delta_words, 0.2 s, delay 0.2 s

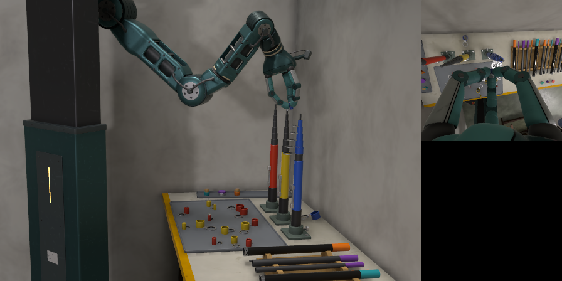R 232 157 1555, 30 95 -12, -39 0 -92, 5, tips 0 -11 152, 10 5 151, -9 5 151. Base. Camera 548, 0 17 99, 100 -1 0

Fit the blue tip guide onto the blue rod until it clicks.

R right 27 up 9 near 27 tipaway 9 cw 12 tipleft 16 close 5t500507497i491495495m509495495 B500500500
